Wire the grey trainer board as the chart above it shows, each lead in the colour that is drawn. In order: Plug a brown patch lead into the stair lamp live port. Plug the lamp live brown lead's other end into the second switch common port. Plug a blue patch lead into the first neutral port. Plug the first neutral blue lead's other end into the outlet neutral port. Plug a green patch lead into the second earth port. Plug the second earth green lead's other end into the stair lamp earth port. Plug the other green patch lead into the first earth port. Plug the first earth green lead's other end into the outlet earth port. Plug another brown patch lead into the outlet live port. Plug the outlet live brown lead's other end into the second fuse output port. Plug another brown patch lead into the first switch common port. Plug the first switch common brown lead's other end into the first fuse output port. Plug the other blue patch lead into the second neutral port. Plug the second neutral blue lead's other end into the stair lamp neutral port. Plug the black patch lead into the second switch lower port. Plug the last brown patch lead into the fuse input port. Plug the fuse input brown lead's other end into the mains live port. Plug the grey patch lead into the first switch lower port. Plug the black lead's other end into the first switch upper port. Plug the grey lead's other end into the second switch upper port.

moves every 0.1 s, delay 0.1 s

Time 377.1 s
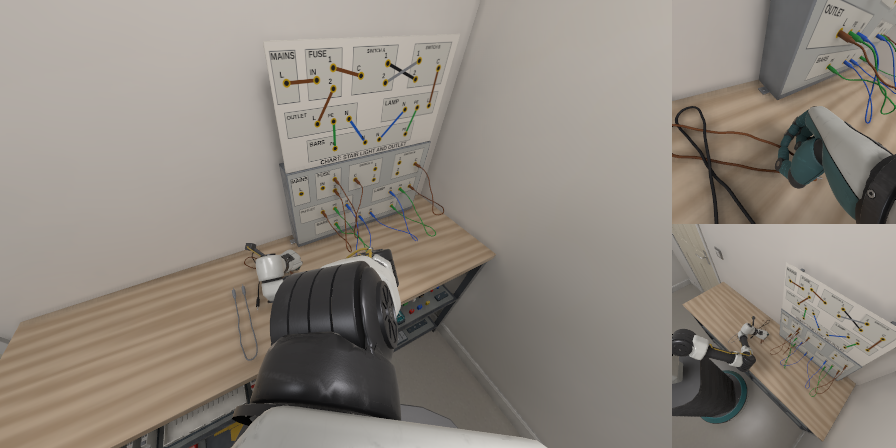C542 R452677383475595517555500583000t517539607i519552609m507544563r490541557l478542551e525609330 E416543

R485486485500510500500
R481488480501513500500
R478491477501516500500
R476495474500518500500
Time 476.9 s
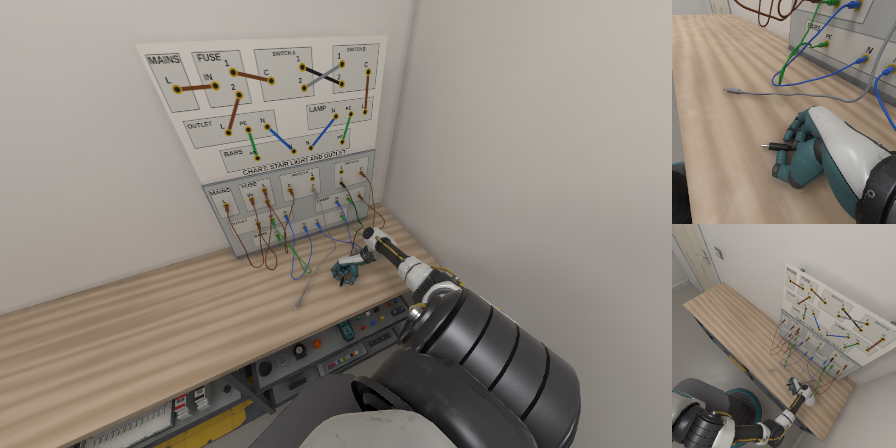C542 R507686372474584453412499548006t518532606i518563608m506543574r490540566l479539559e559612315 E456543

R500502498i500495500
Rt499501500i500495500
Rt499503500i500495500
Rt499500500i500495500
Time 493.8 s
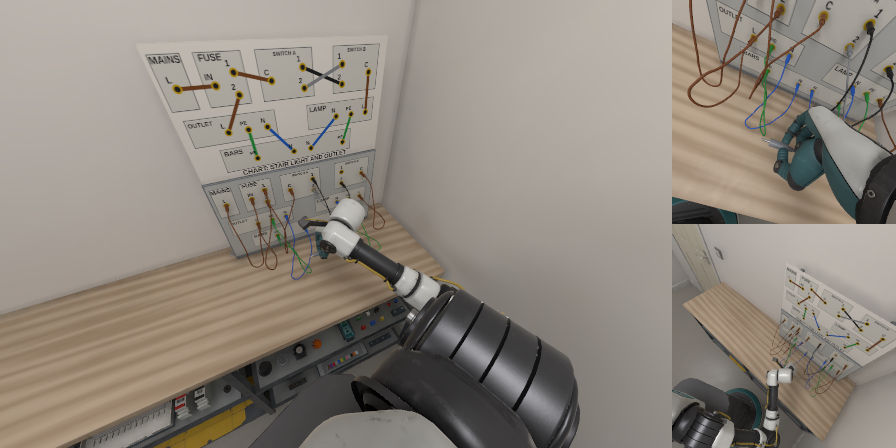C542 R490637368483596477473518595000t518536606i519555607m507545563r490543556l478542551e564615307 E456543

R522469527508529496500
R522471528509529497500
R522473528509529497500
R522475528509529498500
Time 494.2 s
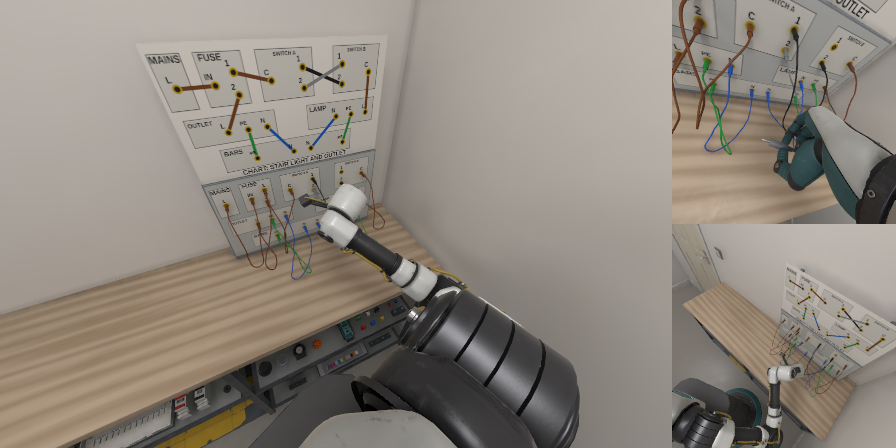C542 R499626379482598495511508599000t518536606i519556607m507545563r490543556l478542551e562613312 E456543

R521477529508529499500
R519480533508529501500
R516483536508528503500
R514486541509528505500
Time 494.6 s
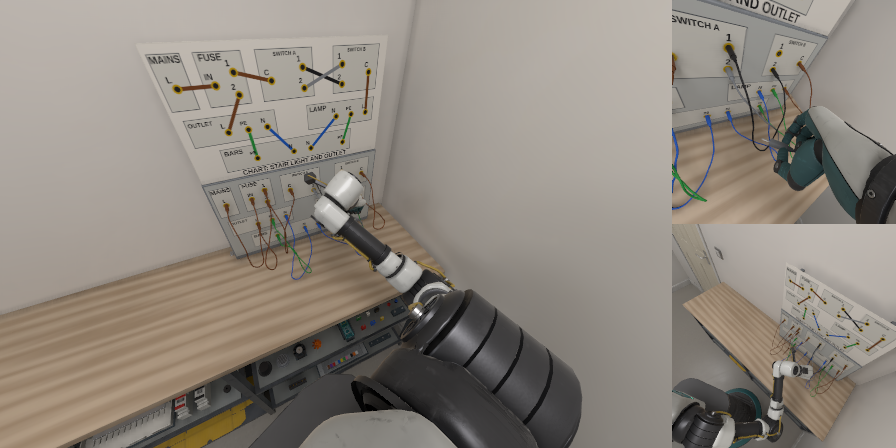C542 R507618392483598511547498588000t518536606i519556607m507545563r490543556l478542551e554613316 E456543

R512488546509528507500
R510492552509528509500
R508494557510527510500
R506496559510525511500
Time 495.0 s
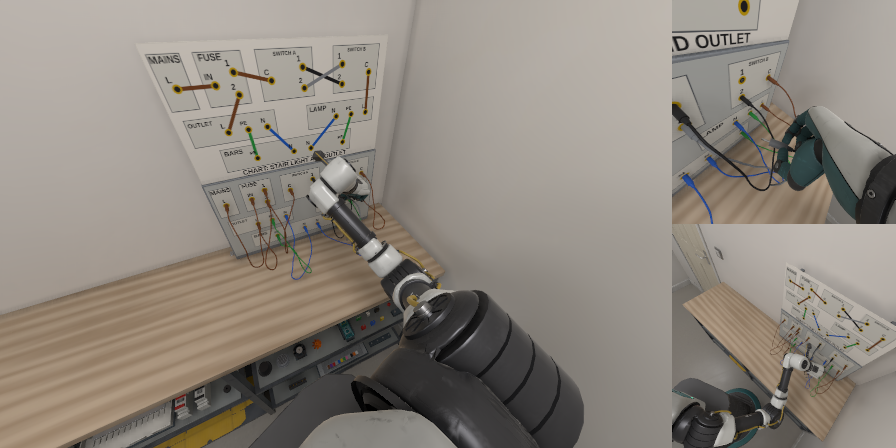C542 R512614411481594528576496565000t518536606i519556607m507545563r490543556l478542551e542611321 E456543

R505497557509523510500
R501498548507518507500
R497499538505513504500
R494499526503508501500
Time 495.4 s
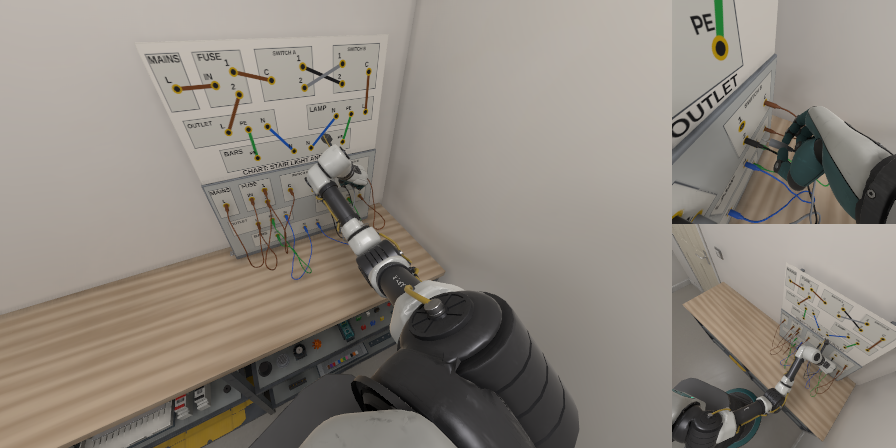C542 R513613431480588542591500542000t518536606i519556607m507545563r490543556l478542551e528604329 E456543

R494498517
R496498507
Rt501514492i503487491m500501500
Rt501509495i502491494m500501499r500501499
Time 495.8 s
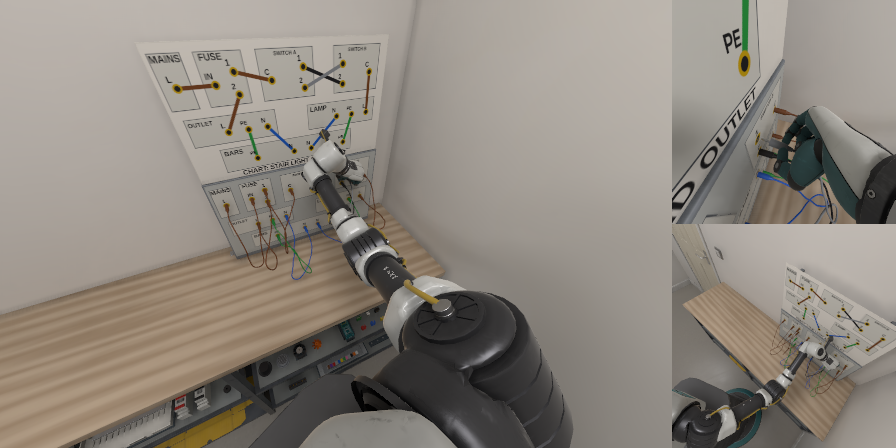C542 R512613438482588545593500537000t518536606i519556607m507545563r490543556l478542551e520597333 E456543

Rt501507497i502492496
R499498499
R499498499
hold
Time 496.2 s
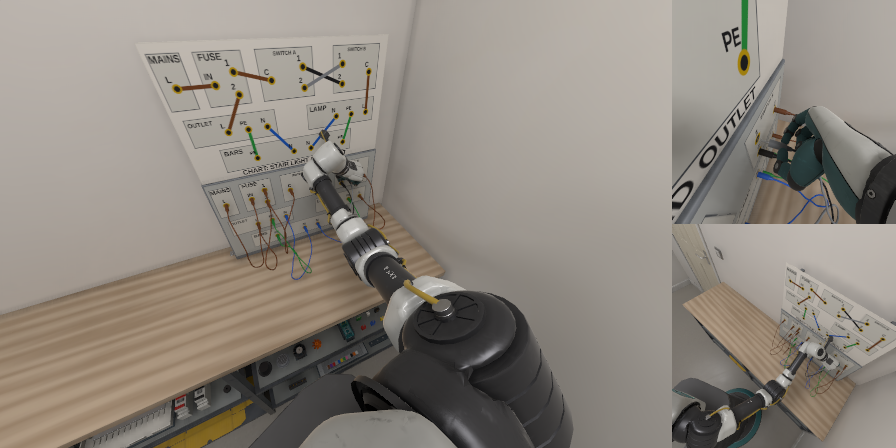C542 R512614438482587545593500537001t518535606i520555608m507546562r490544555l478542551e519598333 E456543

hold
hold
R500499498501503500500
R500500498502508501500
R499501498502509501500
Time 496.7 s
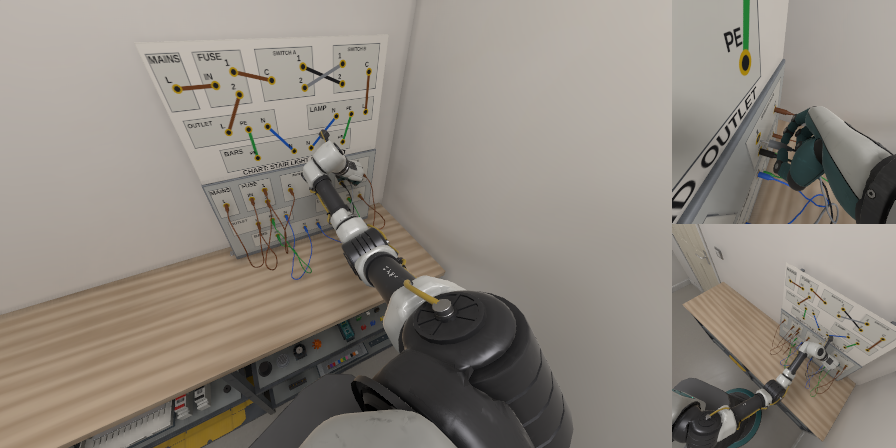C542 R512614438483587545593500536001t518535606i520555608m507545562r490544555l478542551e519597333 E456543

R499499499
R499498501
R499498502
R498497502
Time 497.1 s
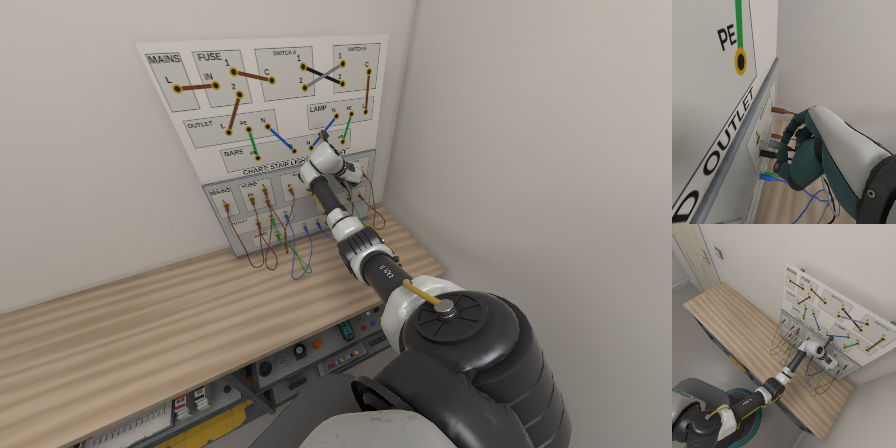C542 R511614439486586548596500528001t518535606i520555608m507545562r490544555l478542551e516596334 E456543

R498494501
R498491501
R499492500
R499494501t501509496i500492495m500500501r500500501
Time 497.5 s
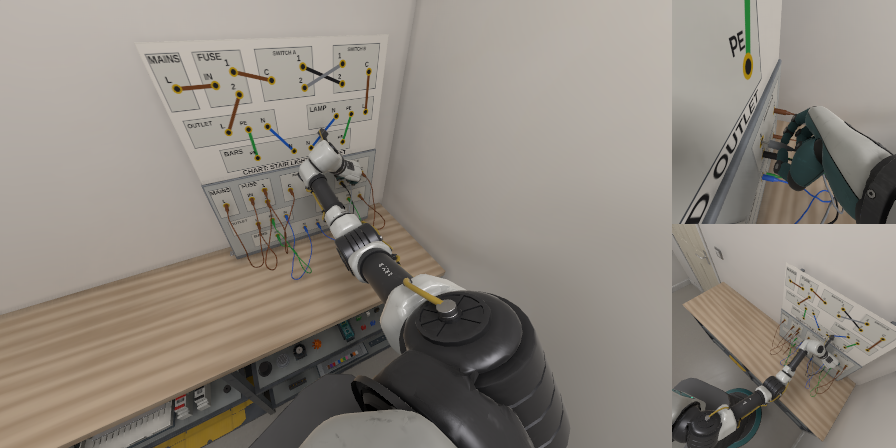C542 R511613440486587548596500528001t518535606i520556608m507545562r490544555l478542551e515594334 E456543

R498496502t502511494i501490493
Rt502513493i501488492
Rt503515492i501486491
Rt504516491i499484489
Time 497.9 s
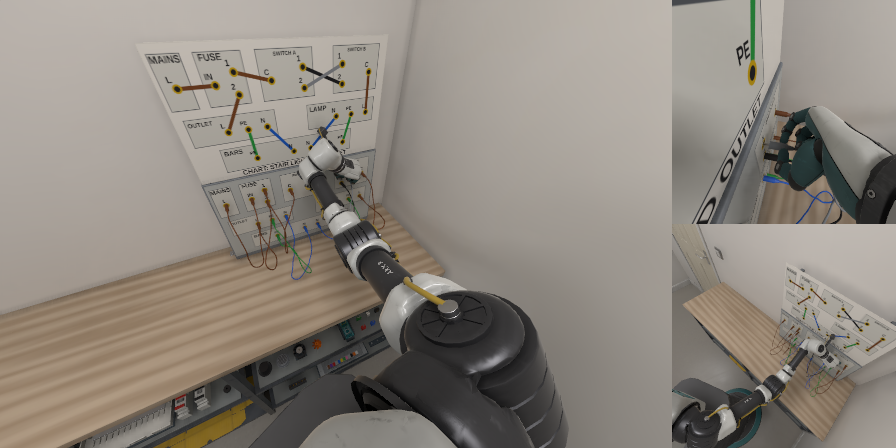C542 R511612441486587548596500528000t516535606i523556608m507546563r490543556l478542551e514593335 E456543

Rt505518489i501483487
hold
hold
hold
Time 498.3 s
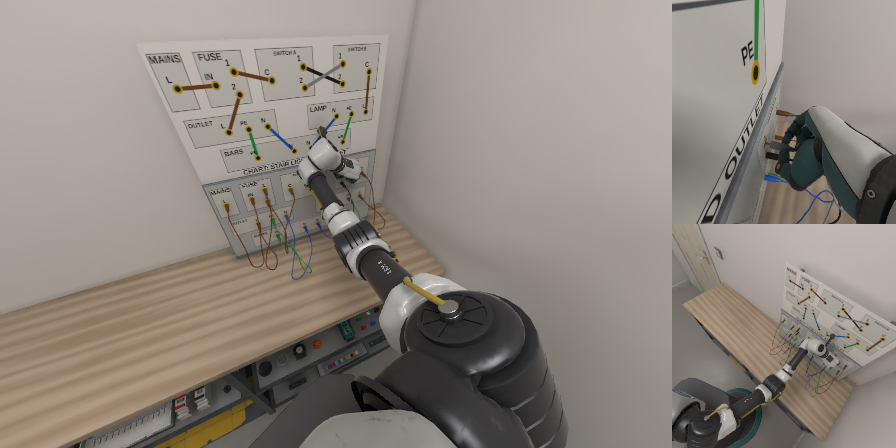C542 R510612441486586548596500529000t516536606i519556608m507546563r490543556l478542551e514593335 E456543

hold
Rt506520488i505481485
R500498499t506522486i505479483
R498498501t506523485
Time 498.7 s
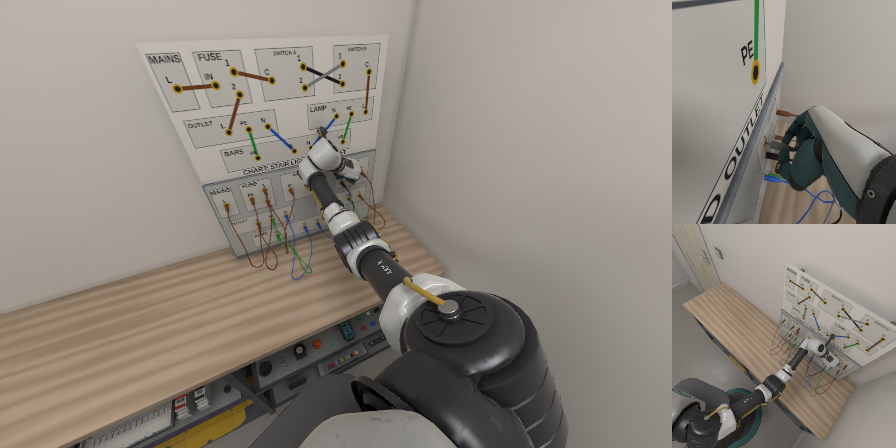C542 R510613441485586548596500529000t516536606i519556608m507546563r490543556l478542551e514593335 E456543

R497498502
R496497503i505479482
R497498503
R497497503
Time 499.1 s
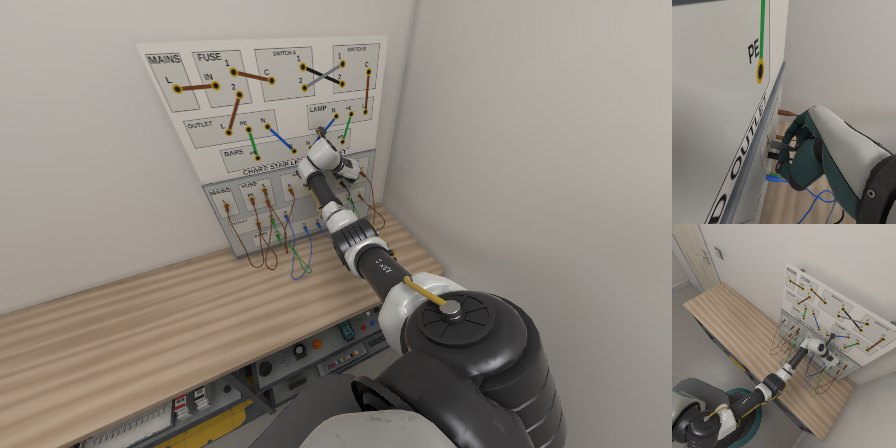C542 R509613442486587548596500528000t516536606i519556608m507546563r490543556l478542551e513592336 E456543

R497497503
R496497504
R496497505
R496497506
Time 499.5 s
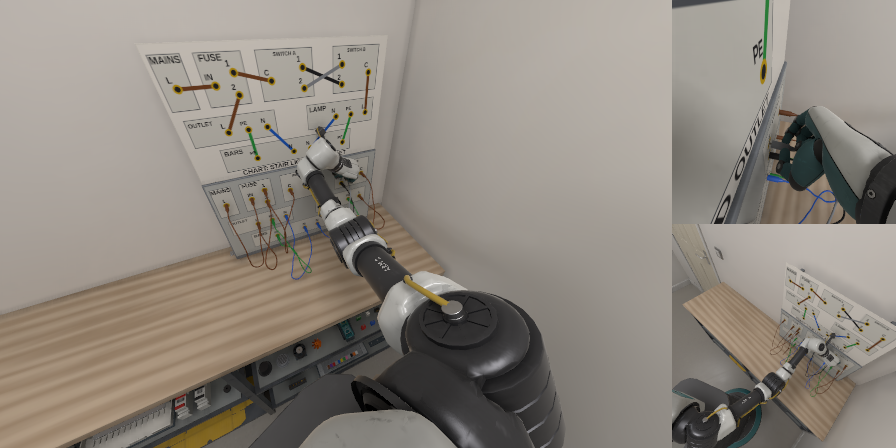C542 R509613443486587548596500528000t515536605i519556608m507546563r490543556l478542551e511590337 E456543

hold
hold
hold
R498498500t505513493i503487491
R499498499500501500500t500501499i500498499
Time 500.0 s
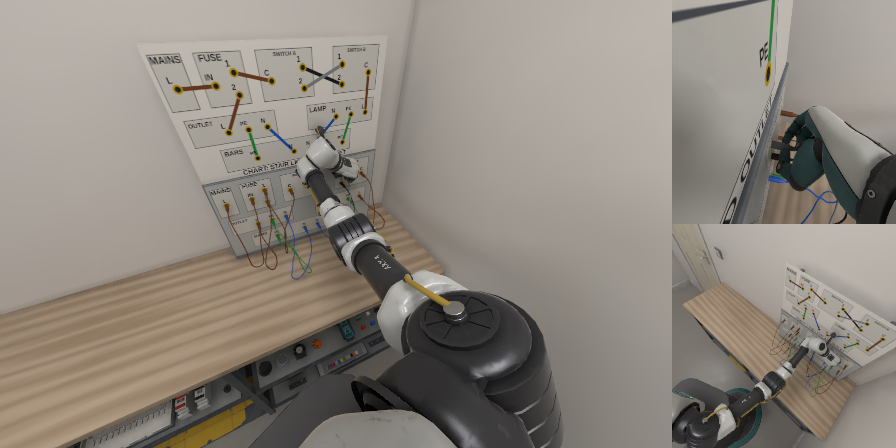C542 R509613444486587548596500528000t515536605i519556608m507546563r490543556l478542551e511589338 E456543

Rt500498500i500502500
R499497498t500496500i500504500
R501492493t501491501i499510500m500499502r500499502l500499501
R504484486t502491501i499510500m500498506r500498503l500498504
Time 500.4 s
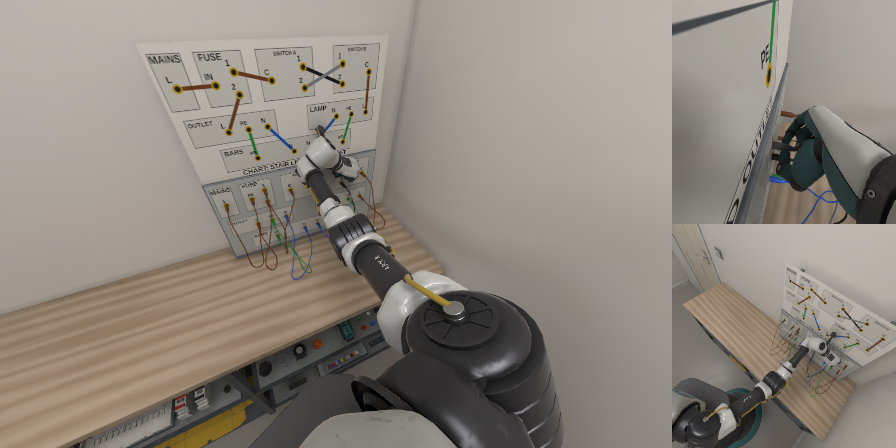C542 R509612444486587548596500528003t515534605i518558608m507546563r490543556l478542551e511589337 E456543

R512474478501499501500t502496501i499506500m500498507r500498507l501497504
R519468472501499502500i500501500m500499507r500499504l501499505
R530466468502498503500t501502500m499500506
R537465466503497503500r500500502l501500502
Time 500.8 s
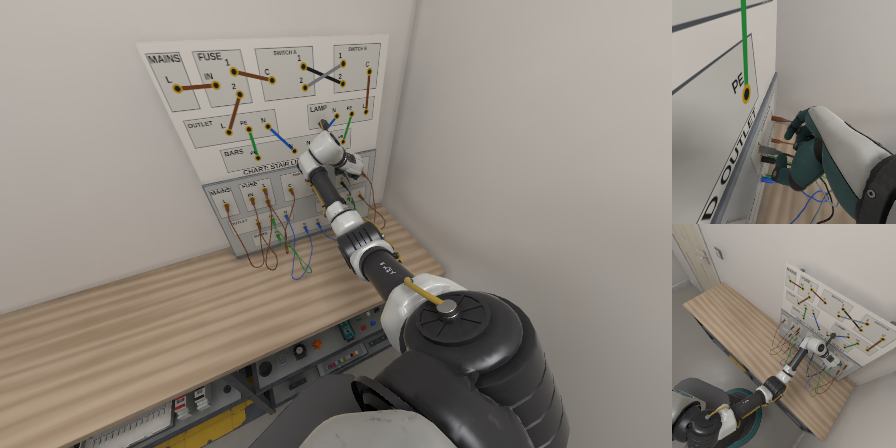C542 R513605437485586549596501528013t517527606i517567608m507543570r490541562l478539555e518595335 E456543

R541465465503497503500l500500502
R538466465503497502500m500500501r500500502
R532469469502497500500r500500502l500500502
R525472472
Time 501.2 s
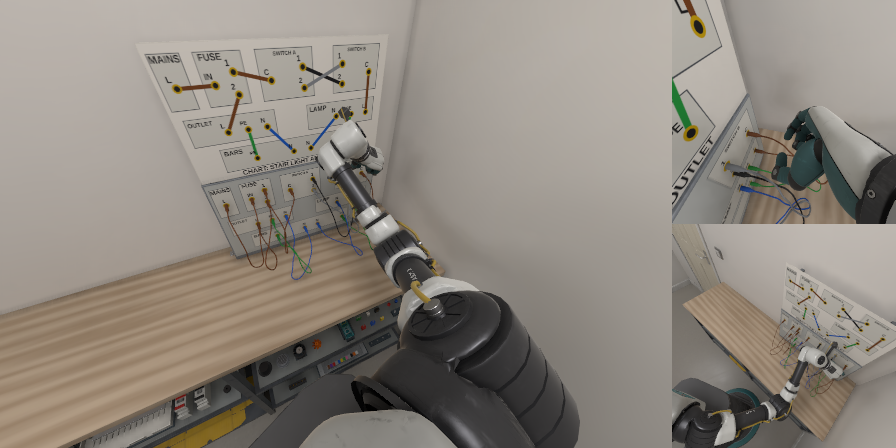C542 R526593425480583552595503531011t517529606i518566608m506543574r490541564l478539558e541599333 E456543

R518477478500499498500
R512482483r500499501
R506489491499500499500
hold
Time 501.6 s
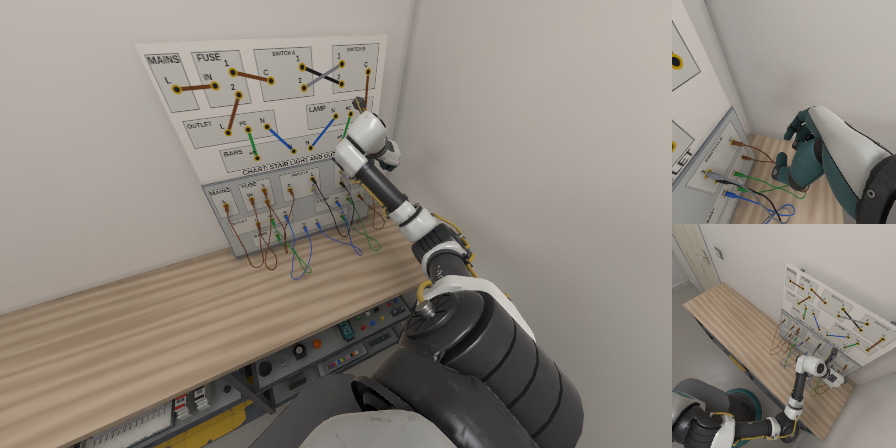C542 R534584417481583553594501533011t517529606i518566608m506543574r490541565l478539559e560592331 E456543

hold
hold
hold
hold
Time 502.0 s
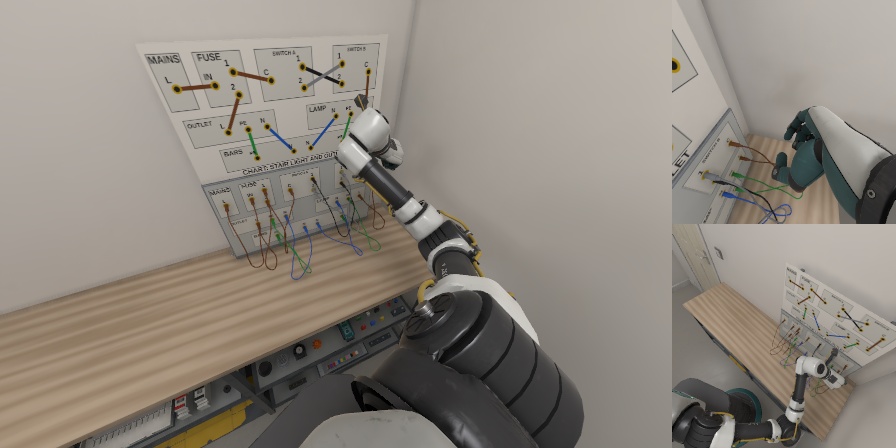C542 R535583416481583552594501533011t517529606i518566608m506543574r490540566l478539559e562590331 E456543

hold
hold
hold
hold
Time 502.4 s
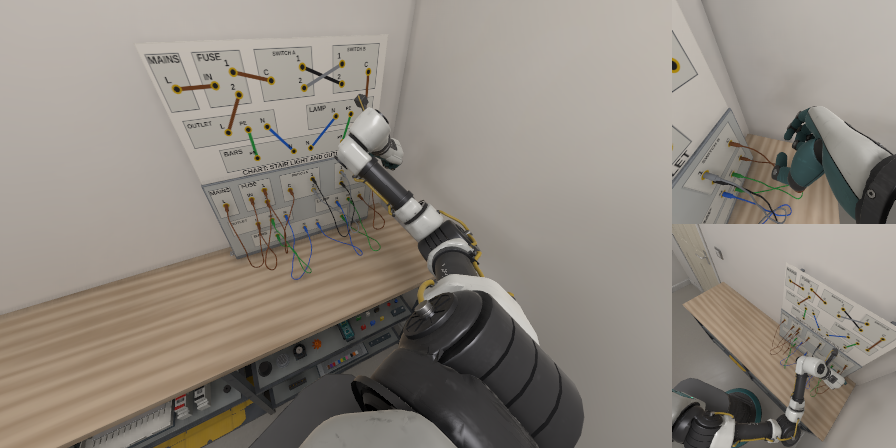C542 R535583416481583552594501533011t517529606i518566608m506543574r490540566l478539559e562590331 E456543

hold
hold
hold
hold
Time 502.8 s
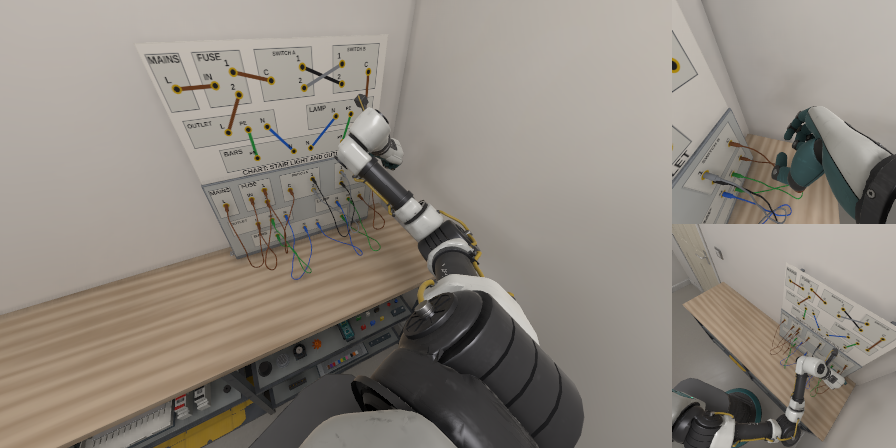C542 R535583416481583552594501533011t517529606i518566608m506543574r490540566l478539559e562590331 E456543

done
